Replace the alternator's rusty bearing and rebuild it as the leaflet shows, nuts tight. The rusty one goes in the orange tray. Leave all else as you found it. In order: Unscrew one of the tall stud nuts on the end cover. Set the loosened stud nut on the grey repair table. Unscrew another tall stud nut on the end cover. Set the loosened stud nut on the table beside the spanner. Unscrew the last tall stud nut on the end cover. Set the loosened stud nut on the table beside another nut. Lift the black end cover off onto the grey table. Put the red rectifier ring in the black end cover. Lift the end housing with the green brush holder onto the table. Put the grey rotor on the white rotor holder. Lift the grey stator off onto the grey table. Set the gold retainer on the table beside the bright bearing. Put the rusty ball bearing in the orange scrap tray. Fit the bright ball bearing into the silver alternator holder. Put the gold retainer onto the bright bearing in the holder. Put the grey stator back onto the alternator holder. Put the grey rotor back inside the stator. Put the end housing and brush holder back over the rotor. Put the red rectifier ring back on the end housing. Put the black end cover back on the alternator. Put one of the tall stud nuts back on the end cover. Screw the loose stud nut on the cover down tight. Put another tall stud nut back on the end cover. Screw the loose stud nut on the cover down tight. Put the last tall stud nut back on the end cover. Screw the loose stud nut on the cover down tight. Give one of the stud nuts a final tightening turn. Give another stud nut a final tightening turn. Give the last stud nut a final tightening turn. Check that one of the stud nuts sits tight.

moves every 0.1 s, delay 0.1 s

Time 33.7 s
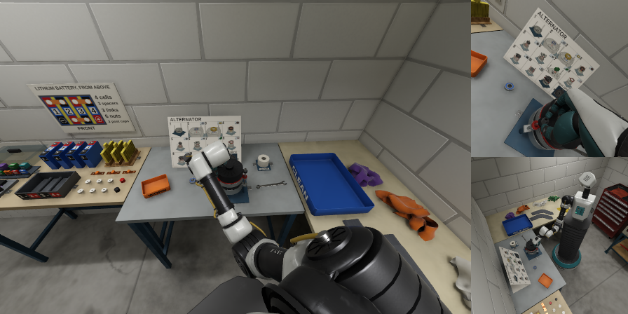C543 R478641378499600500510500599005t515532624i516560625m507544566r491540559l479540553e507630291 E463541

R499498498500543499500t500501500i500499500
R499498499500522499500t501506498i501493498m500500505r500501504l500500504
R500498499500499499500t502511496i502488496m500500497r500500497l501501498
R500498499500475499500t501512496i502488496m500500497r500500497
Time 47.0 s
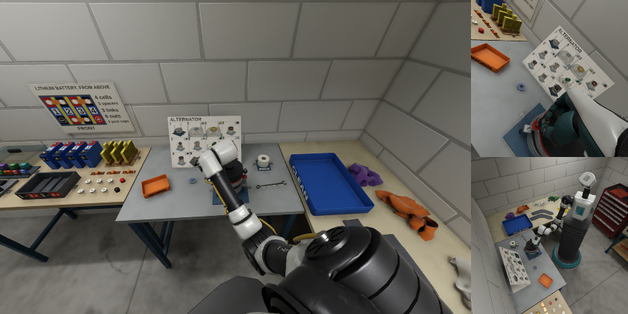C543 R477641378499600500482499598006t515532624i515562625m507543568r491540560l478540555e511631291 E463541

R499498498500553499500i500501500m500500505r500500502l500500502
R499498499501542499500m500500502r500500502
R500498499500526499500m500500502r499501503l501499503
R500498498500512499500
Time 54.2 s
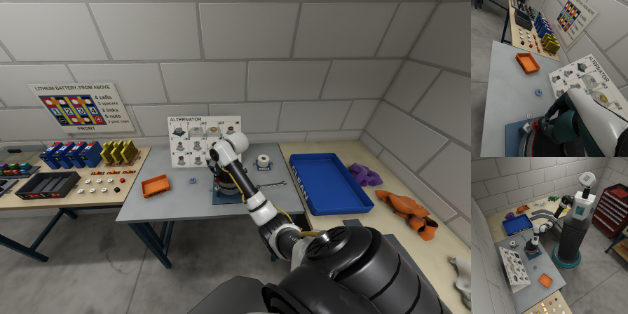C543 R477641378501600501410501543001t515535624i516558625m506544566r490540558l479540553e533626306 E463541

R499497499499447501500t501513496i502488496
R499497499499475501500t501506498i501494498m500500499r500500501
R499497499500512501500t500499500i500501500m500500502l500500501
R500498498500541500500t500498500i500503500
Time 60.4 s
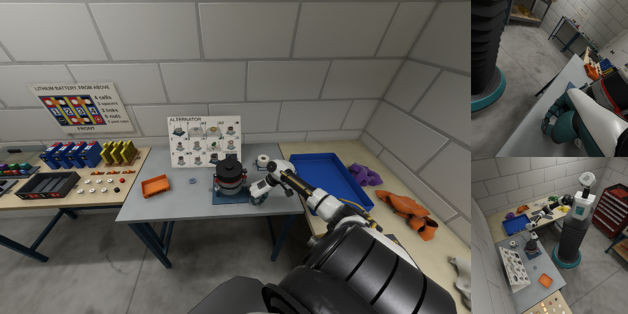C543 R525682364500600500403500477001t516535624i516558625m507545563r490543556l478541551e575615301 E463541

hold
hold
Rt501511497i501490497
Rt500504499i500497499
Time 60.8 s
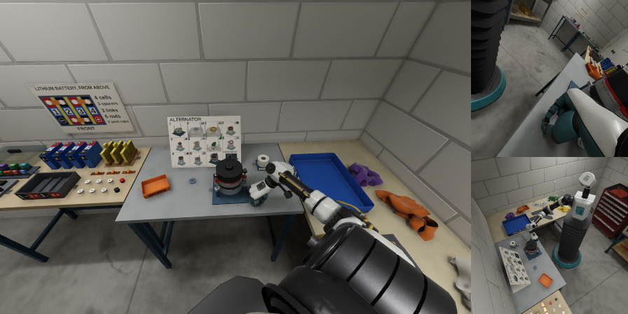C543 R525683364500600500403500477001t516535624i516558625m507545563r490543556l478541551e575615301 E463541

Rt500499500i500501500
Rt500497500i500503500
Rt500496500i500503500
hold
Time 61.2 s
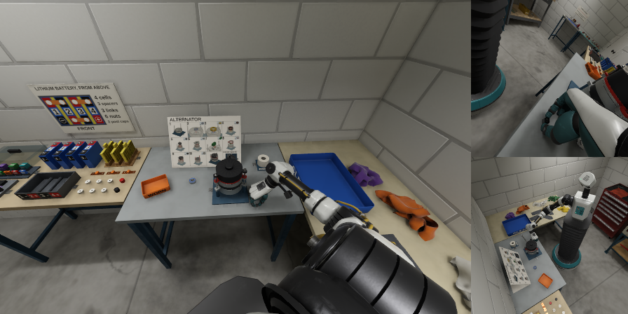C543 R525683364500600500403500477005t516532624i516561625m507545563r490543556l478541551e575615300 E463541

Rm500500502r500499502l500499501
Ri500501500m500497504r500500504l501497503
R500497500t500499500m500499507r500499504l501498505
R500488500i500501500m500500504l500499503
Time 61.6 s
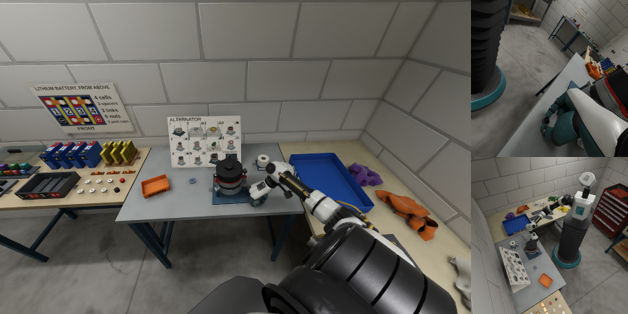C543 R525683364500600500403500477007t515531624i516563625m507543567r490542560l479539554e575615301 E463541

R499476500i499501500m500500503r500497504l500500502
R499461499m499500502r500498504l500500502
R499449500r500499505
R497443502m500500502r500500502l501500502
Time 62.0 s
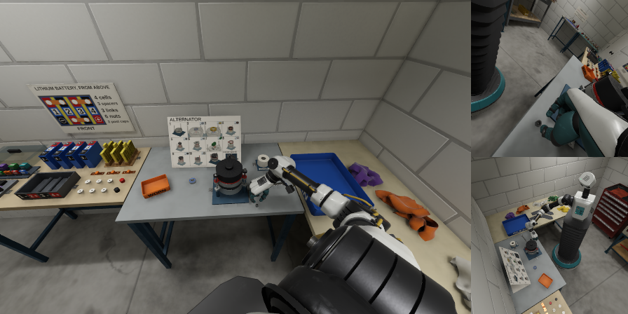C543 R525670364500600501403500477008t515530624i515564625m506543570r490540564l478539557e583606303 E463541

R494442505i500499500m500500502r500500502l501500502
R489444511m500500502
R484446519m500500502
R478452526m500501502l500500501
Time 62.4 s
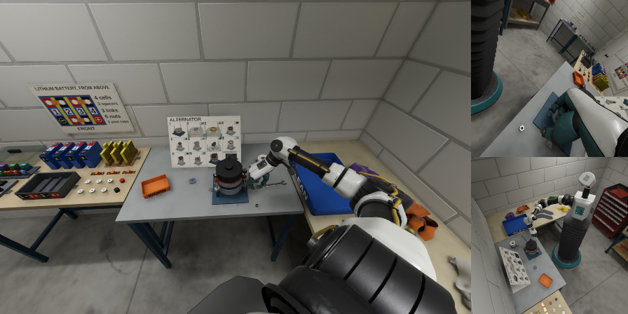C543 R522647369500600501403500477008t515530624i515563626m506543573r490540566l479539559e586594310 E463541

R475458530
R475468530500504500500
R477477527500509499500
R483485520500515499500
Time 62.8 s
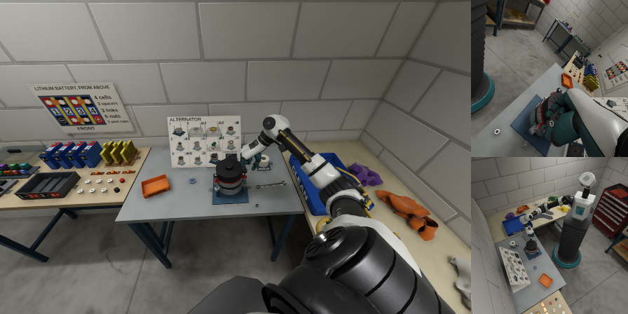C543 R512634381500600500402500483008t515530624i515563626m506544574r490540566l479539560e569602318 E463541

R488489513500518500500
R492492509501520500500
R493494508501520500500
R492495508500520500500
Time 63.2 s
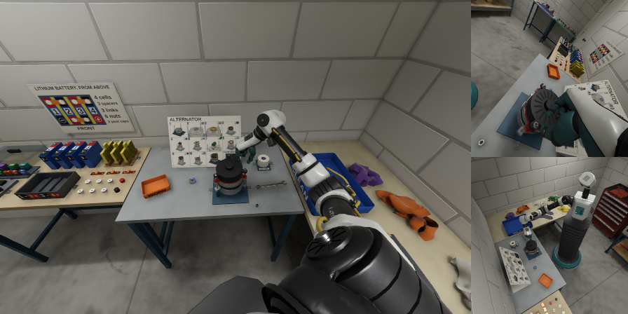C543 R508631386500600500400500509008t515530624i515563626m506544574r490540566l479539560e566604318 E463541

R492495508500520500500
R492495508501520500500
R492496508501520500500
R493497507500520500500
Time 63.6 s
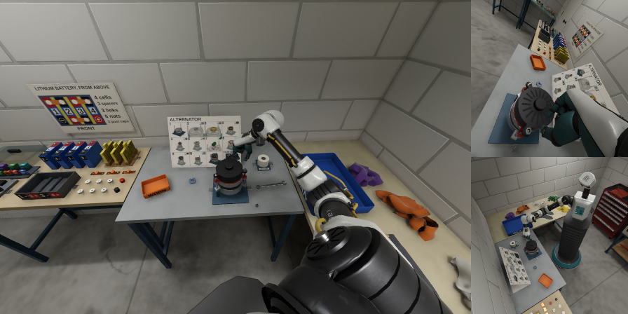C543 R505630390500600500407500537008t515530624i515563625m506544574r490540566l479539560e565607317 E463541

R493497506500520500500
R494496507501520500500
R493497507501520499500
R493497506500520499500
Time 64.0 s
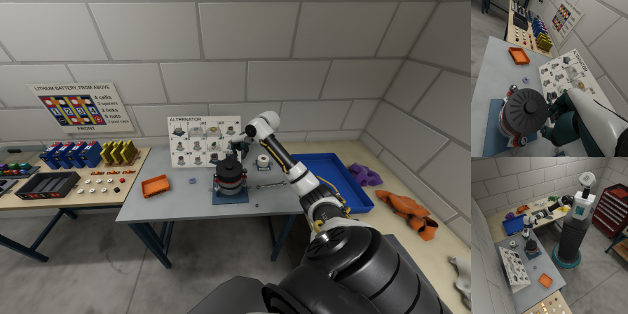C543 R503629393500600500421500562008t515530624i515563625m506544574r490540566l479539560e559611316 E463541

R493498506500520500500
R493497507501520500500
R494498507500520500500
R494498506500520499500
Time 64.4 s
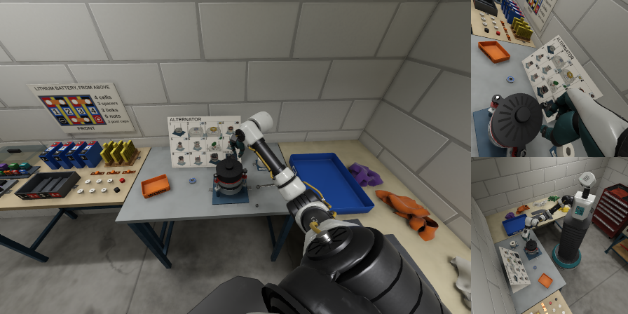C543 R500629396500600500442500581008t515530624i515563625m506544574r490540566l479539560e549616315 E463541

R494498506500520499500
R493499506501520500500
R493499507501520500500
R493500507500520499500
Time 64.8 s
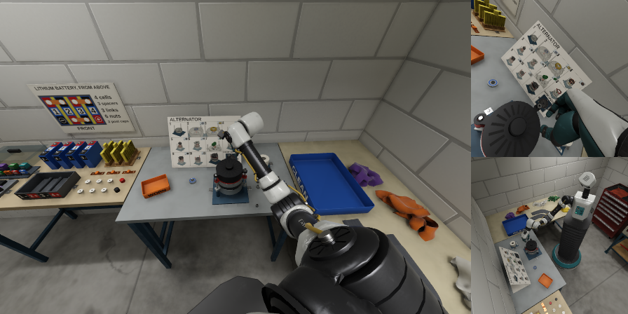C543 R498629400500600500467500594008t515530624i515563625m506544574r490540566l479539560e538619314 E463541

R493500507500520499500
R493501506500520500500
R494501506501520500500
R494501507501520499500
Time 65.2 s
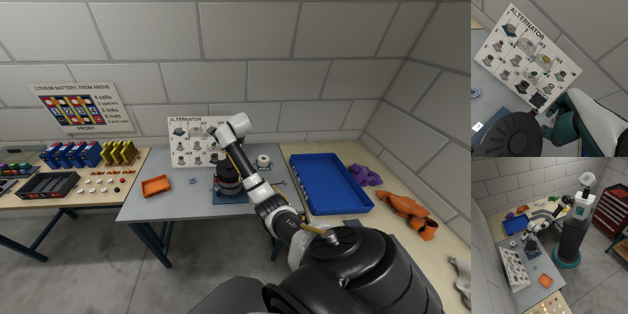C543 R496630403500600500495500600008t515530624i515563625m506544574r490540566l479539560e526619314 E463541

R494502507500520499500
R493503507500520500500
R493505507501520500500
R493507506501520500500
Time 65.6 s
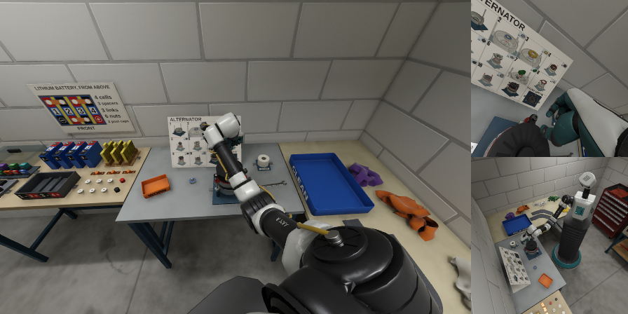C543 R493632406500600500523500597008t515530624i515563625m506544574r490540566l479539560e515616315 E463541

R494509506500520500500
R496511504500519500500
R497513502501517499500
R499516500501511499500
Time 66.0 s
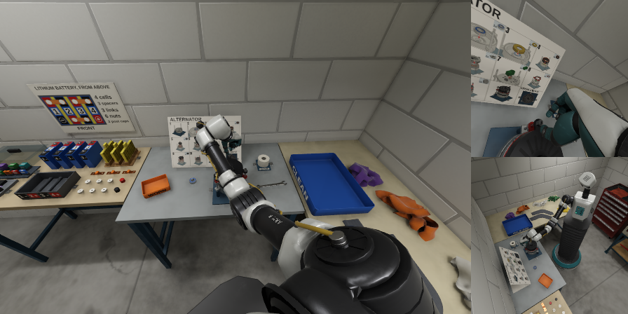C543 R491637409500600500548500588008t515530624i515563625m506544574r490540566l479539560e508613315 E463541

R499515499500504500500
R500510498
hold
R500499499
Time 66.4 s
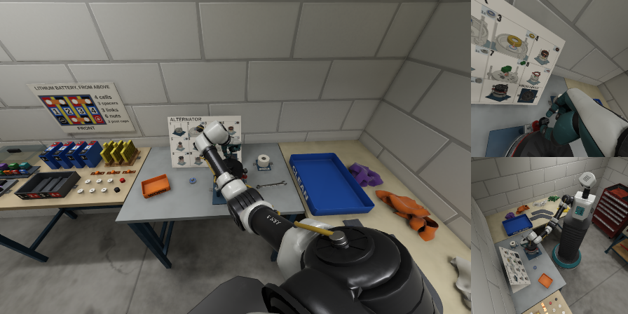C543 R491642409500600500551500586008t515530624i515563625m506544574r490540566l479539560e508613315 E463541

hold
hold
R500497498t500504500i501495500
R500496498500499500500
Rt500504500i501494500
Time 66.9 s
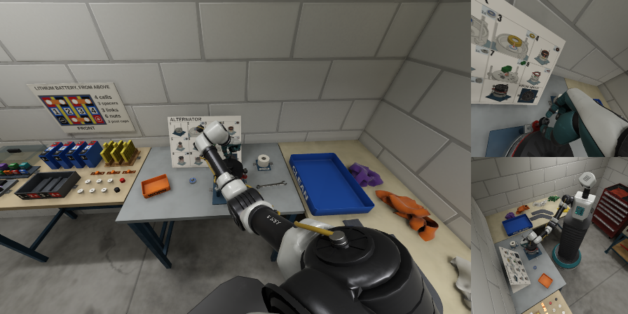C543 R491642409500600499551500586004t515532624i516560626m506544574r490540566l479539560e508613315 E463541

R500498499500497500500t499504500i500495500
R500498499501489500500t500502499i500497499
R500498498501479500500t500508498i501492497m500500498r500500498l500501499
R500498498500467500500t501513496i502488495m500500497r500500497l501500497
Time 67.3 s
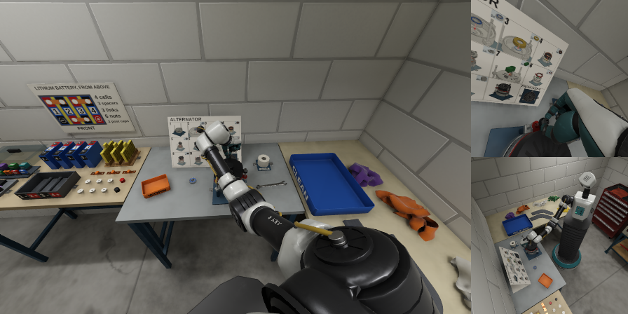C543 R491642409501600500537500593002t516533624i516558626m506544574r490540566l479539559e511616314 E463541

R500498499500458500500t501514495i503486494m500500497l501501497
R500498499500454500500t501514495i503485494m500500497r500500497
R499497499500453500500i502486495m500500497r500500497l501500498
R499497499500452501500m500500497r500500497l500500498
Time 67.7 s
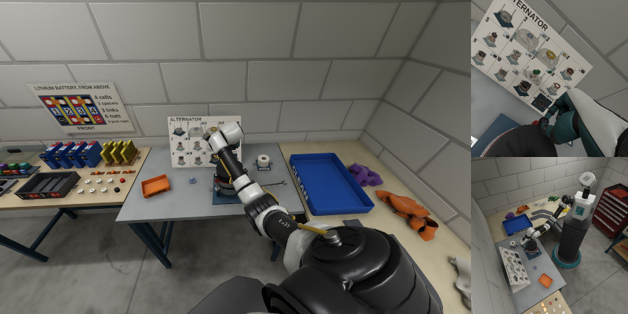C543 R491642409501600500478501598001t516534624i517557625m506544570r490540562l479540556e524618315 E463541

R499497499500451501500m500500497r500500497l500500498
R499498499500452501500
R499498499499452500500m500500497r500501497l500501498
R499497499499453500500
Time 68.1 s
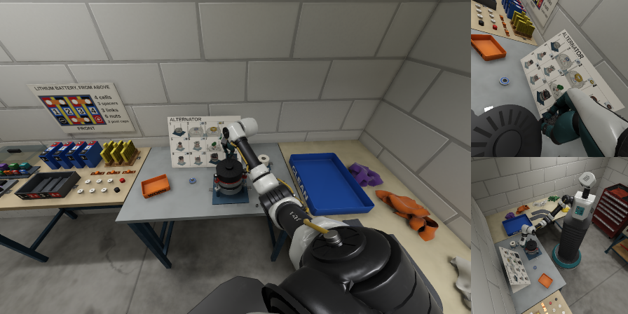C543 R490642409501600500422501563001t516534624i516557625m507544567r490540559l479540554e532612322 E463541

R500497499499456501500t500511496i502489496m500500498
R500497498500484501500t500505499i501496499m500500501r500500501l500499500
R500497498500518501500t500499500i500501500l500499501
R501498498500542500500t499498500i499503500r500499501
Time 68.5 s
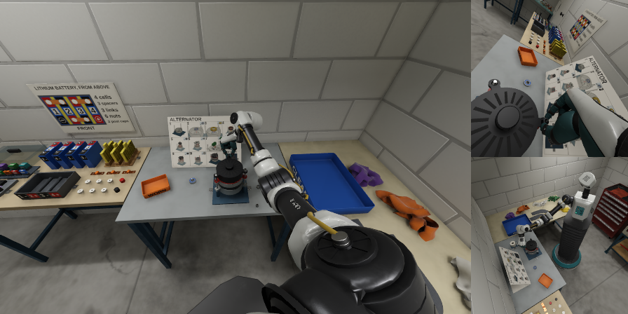C543 R491642409501600500410501543003t516533624i516557626m507544566r490540559l478540553e532607325 E463541

R501498498500550500500t500498500i499503500
R500498498501554500500
R499498498501557500500
R499499498500560500500t500501500
